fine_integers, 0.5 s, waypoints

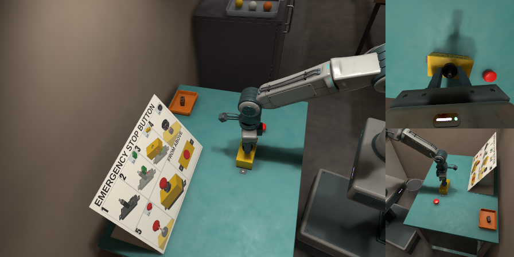R 538 252 70, 1 0 -100, 39 -92 0, 36. Base. Camera 348 817 893, 38 -52 -77, -87 -48 -11
53780,25175,7018,-30789,-6181,-141,3639,0,0,0

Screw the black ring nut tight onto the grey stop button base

53733,25288,6808,-30774,-6262,-139,4839,-7,0,7
